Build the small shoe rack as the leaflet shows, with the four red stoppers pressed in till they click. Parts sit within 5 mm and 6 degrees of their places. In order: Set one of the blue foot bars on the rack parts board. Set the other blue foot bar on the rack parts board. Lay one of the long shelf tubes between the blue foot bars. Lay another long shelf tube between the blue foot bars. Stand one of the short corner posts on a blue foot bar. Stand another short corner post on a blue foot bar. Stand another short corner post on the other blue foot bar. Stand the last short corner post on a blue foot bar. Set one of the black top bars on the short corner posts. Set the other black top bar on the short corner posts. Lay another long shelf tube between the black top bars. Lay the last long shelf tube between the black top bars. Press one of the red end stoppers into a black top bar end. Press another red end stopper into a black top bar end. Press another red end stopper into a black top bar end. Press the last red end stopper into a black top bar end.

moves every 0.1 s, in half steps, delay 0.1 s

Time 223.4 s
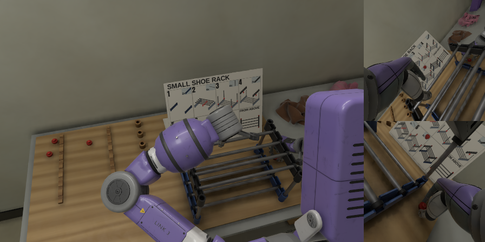C550 R606737402500600500439500579009t515529624i516563625m507544572r490540564e686668351 L536671377500600500483499401021t515479624i515428625m506456574r490460566e470652321

R500494500m500500497r500500497 L497498506502502495500
R500484500m500500497 L492496511504504486500
R500464500499504503500m500500497r500500497 L482492521509506475500
R501442502498508508500e513474490 L475490532511508462500
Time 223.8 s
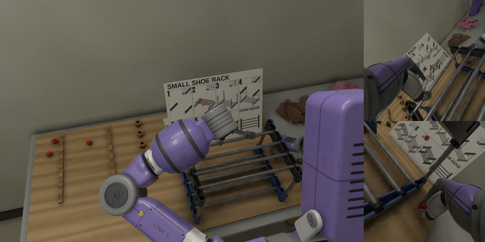C550 R606736402500600500439500579009t515530624i515563625m507544569r490540561e686667351 L536670378504600501482502402021t515479624i515428625m506456574r490460566e469653319

R503418501495514519500m500500497r500501497 L469488540515512453500
R503398501490520528500 L466488546519512448500
R504386500486524533500m500500497r500501498 L466486546521512447500
R505378502484526537500 L465488549522512444500
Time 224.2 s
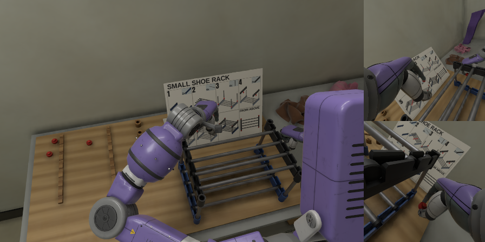C550 R606716402484599496450495586009t515530624i515563625m507544566r490541557e691662347 L531667388540591511477521405021t515479624i515428625m506456574r490460566e464662310

R505376502481526536500m500501498r500501499 L466488546523510446500
R505378502479526537500 L468490538523508446500e504552482
R506378503476526536500 L475488516526508447500
R505380502476524536500 L481486495526508447500
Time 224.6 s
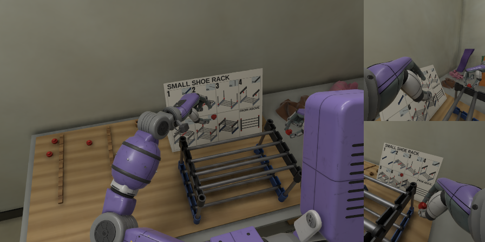C550 R606690402458590489469497595009t515530624i515563625m507545563r490542556e695657340 L525663397572566519483544412021t515479624i515428625m506456574r490460566e463673304

R503380501474524535500 L485484474526508447500
R498386501473522533500e498482505 L490484457526506449500
R480404497471520534500e490482515 L494484453526506451500
R458426494469518535500e485486522 L496486456522504458500
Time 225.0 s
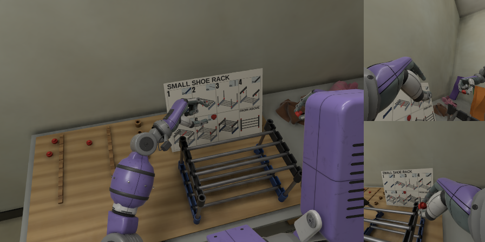C550 R605664402434573483485510598009t515530624i515563625m507545563r490542556e695653339 L522658391591531526500564423021t515479624i515428625m506456574r490460566e466689296

R427458488468518534500e477488533 L498490467517504468500
R404482484467516532500 L500492479509504479500
R386498481466514533500 L501496490506502490500
R381506479464514534500 L503500496
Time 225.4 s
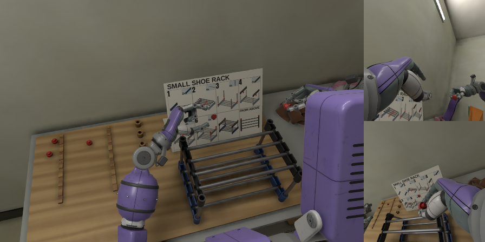C550 R591655399418553478492528596009t515530624i515563625m507545563r490542556e691651346 L521655385596511527512570429021t515479624i515428625m506456574r490460566e473702291

R380508477464512534500
R377508477463510532500e440498561
R378508478463508532500e431500561
R382506476463506532500e427512559
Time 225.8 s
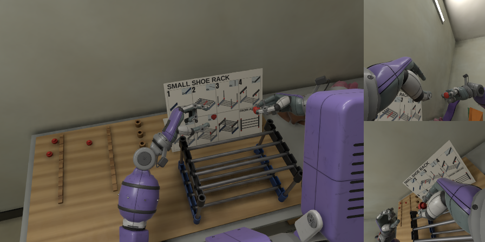C550 R562656394406522474489553584009t515530624i515563625m507545563r490542556e680651359 L522655385596509527513571430021t515479624i515428625m506456574r490460566e474703291

R390508479464504529500e427524554
R401504482469502526500e425520546
R427504488477500520500e442520532
R458504494486500512500e464516518
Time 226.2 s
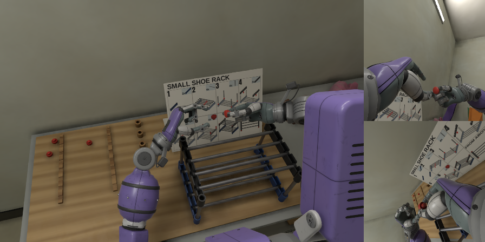C550 R539656389404497473478568570009t515530624i515563625m507545563r490542556e664654370 L522655385596509526512571430021t515479624i515428625m506456574r490460566e473704291

R480502497e486506508
R495500498499502503500
hold
hold
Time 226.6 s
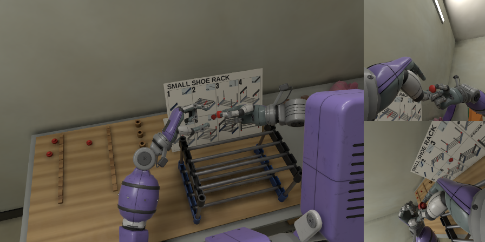C550 R535656388404492474476570567009t515530624i515563625m507545563r490542556e660656373 L522655385596509526512571430021t515479624i515428625m506456574r490460566e474703291

L507500501
L515500503499500498500
Rt500510497m500500499r500501499 L523502505
L531502506
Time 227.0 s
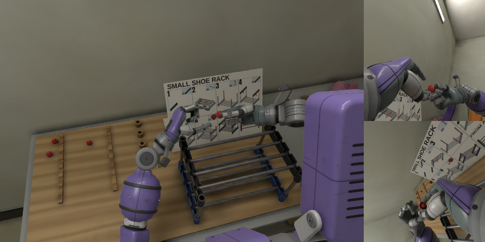C550 R535656388404492474476570567009t515530624i515563625m507545563r490542556e660656373 L524655385596509526513570430021t515479624i515428625m506456574r490460566e474704292

L532502508
L530502509
L522502506
L515502503
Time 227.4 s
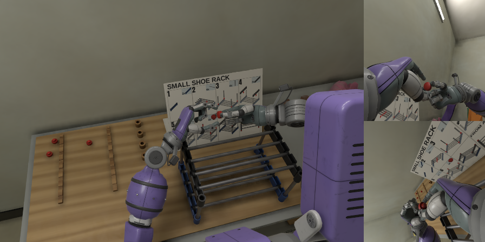C550 R535656388404492474476570567009t515530624i515563625m507545562r490543555e660656373 L530656387596509526513570430021t515479624i515428625m506456574r490460566e475704294

hold
hold
hold
Lt500495500i500505500
hold
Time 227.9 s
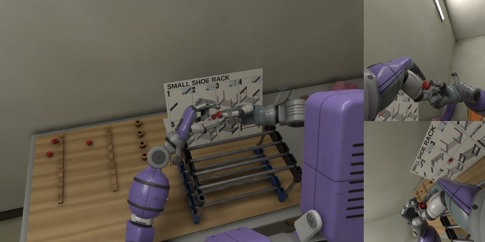C550 R535656388404492474476570567009t515530624i515563625m507545562r490543555e660656372 L531656387596509526513570430021t515479624i515428626m506456574r490460566e475705294

Lt500495500i500506500
Lt500496500i500506500
Lt500496500i500506500
Lt500496500i500501500
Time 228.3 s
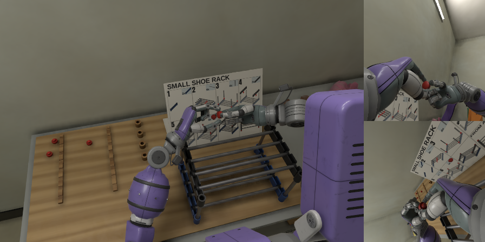C550 R535656388404492474476570567009t514530624i515563625m507545562r490543555e660656372 L531656387596509526513570430012t515472624i515435626m506456574r490460566e475705294

Lt500496500
Lt500501500i501504499
Lt500496499i501510498m500500499
Lt501490497i502515496m500500497r500500497
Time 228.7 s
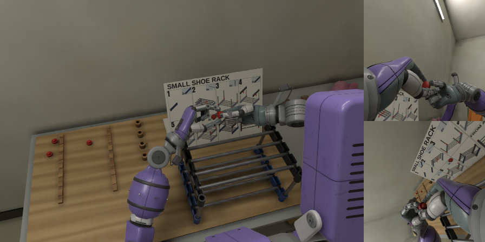C550 R535656388404492474476570567009t514530624i515563625m507545562r490543555e660656373 L531656387596509526513570430010t515471624i515435626m506456574r490460566e475705294

Lt501486496i502517495
Lm500500497r500500497
Lt501486496m500500497r500500497
Lm500500497
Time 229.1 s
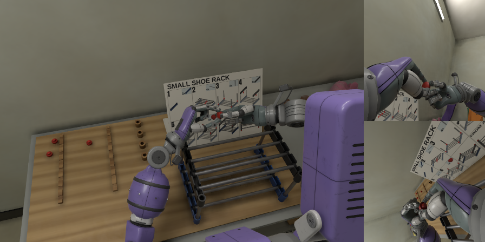C550 R535656388404492474476570567009t514530624i515563626m507545562r490543555e660656373 L531656387596509527513570430008t515470624i515437626m506456571r490460562e475705294

Lm500500497r500500497
Lm500500497r500499497
Rt503510498
Rt501505499i501494498 Lm500500497r500499498
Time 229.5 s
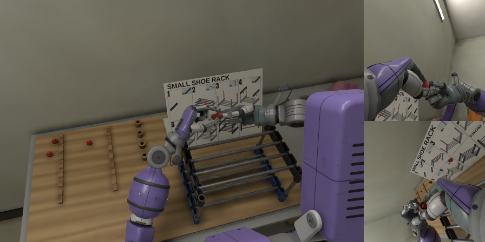C550 R535656388404492474476570567009t514530624i515563626m507545562r490543555e660656373 L531656387596509527513570430008t515469624i515437626m507456567r490459558e475705294

Rt499500500i500499500
Rt500499500i500501500 Lm500500497r500499498
Rt500498500i500501500
Rt501498500i500502500
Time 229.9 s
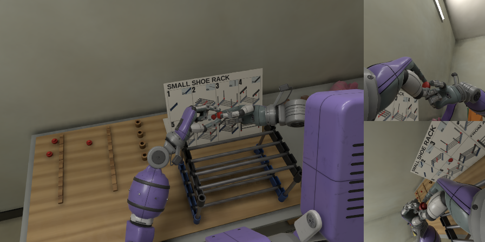C550 R535656388404492474476570567012t513528624i515565626m507545562r490543555e660656372 L531656387596509526513570430008t515470624i515437626m507456564r490458556e475705294

Rt500497500i500502500
R500500500t501494500i500507500m500499504r500498504
Rm500498507r500497506
Rm499499508r500497507
Rm499500506r500499506
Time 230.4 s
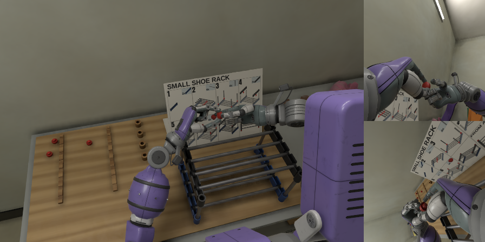C550 R535656388404492474476570567020t514523624i515571626m507544566r490541559e660656372 L531656387596509526513570430008t515470624i515438626m507456563r490458556e475705294

Rm500500505r500500504
Rm500500502r500501503
R504500503m500500502 L497500499
R511502503r500500501 L493500499501502502500
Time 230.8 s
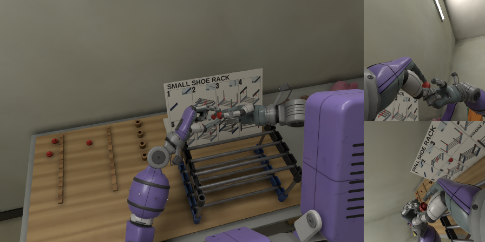C550 R535656388404492474476570567021t514522624i515573626m506543573r490540565e660656373 L531656387596509526513570430008t515470624i515438626m507456563r490458556e475705294

R524502507502500499500 L486502499500502509500
R539502508504500495500 L477504496499500519500
R550500507514500488500 L471510498498502533500
R552500503525500479500 L470516500498504547500e456436499
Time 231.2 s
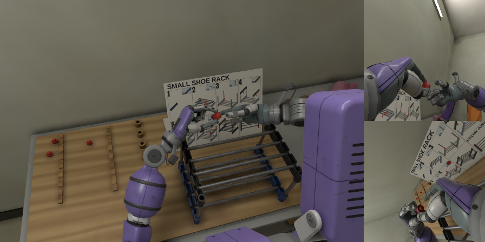C550 R540657390404493474477570568022t514522624i515573626m506543574r490540566e664656370 L529657387595515526508571430008t515470624i515438626m507456563r490458556e473702294

R550498500537498472500 L471520502498504554500
R545498495543494467500 L471522502497506557500
R542496493548492462500e521460484 L471522502496508559500
R539496492547490460500 L472522504494508560500
